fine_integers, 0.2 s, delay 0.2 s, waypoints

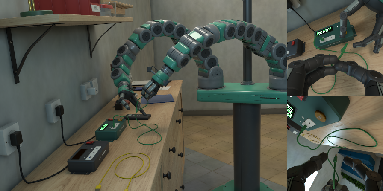R 721 -439 895, 63 56 -53, -77 42 -47, 67, tips 0 -24 146, 12 96 134, -12 24 147. L 744 -355 954, 31 -60 -74, -93 -4 -36, 0, tips 0 8 130, 12 -3 130, -12 -3 132. Camera 1986 239 1279, -88 -42 -22, -42 91 -8
72145,-43931,89506,-13038,16815,792,6651,0,-2363,14579,1152,9601,13392,-1151,2394,14680,74357,-35451,95414,18726,-20322,10296,0,0,757,13017,1151,-333,12991,-1152,-254,13179

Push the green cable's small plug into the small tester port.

72078,-43421,89384,-11755,16823,-176,6611,0,-2385,14583,1152,9604,13377,-1152,2367,14645,74379,-35442,95416,18747,-20330,10279,0,0,460,12806,1151,-239,12932,-1152,163,12948
